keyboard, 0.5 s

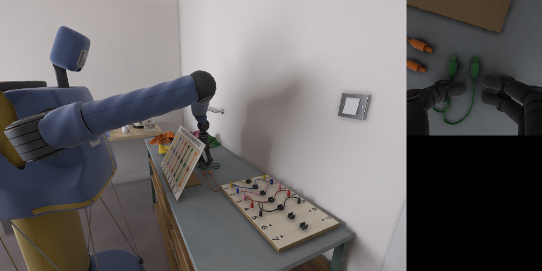R -1 549 1155, 0 100 0, -57 1 82, 22, tips 0 -23 159, 15 22 160, -15 22 160. Base. Camera 566, 0 29 96, 100 1 0

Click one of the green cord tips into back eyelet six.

> a12 f12 s8
